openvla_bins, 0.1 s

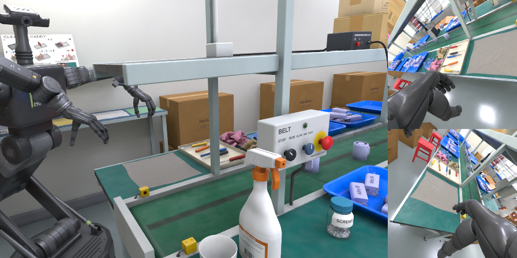R -382 44 971, 5 96 27, 97 -10 20, 96, tips 15 -12 123, 21 106 124, 4 106 125, -13 107 122, -28 104 102. L -254 -70 1355, 5 96 27, -95 -4 30, 45, tips 15 -17 125, 21 -77 125, 4 -77 125, -12 -78 122, -27 -79 109. Base. Camera 461, -5 -96 -27

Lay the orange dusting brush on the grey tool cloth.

128 128 128 128 128 128 255 128 128 128 128 128 128 128 128 128 128 128 128 128 128 128 128 128 128 128 128 128 118 128 128 128 128 128 128 128 128 128 128 128 128 128 128 128 128 130 126
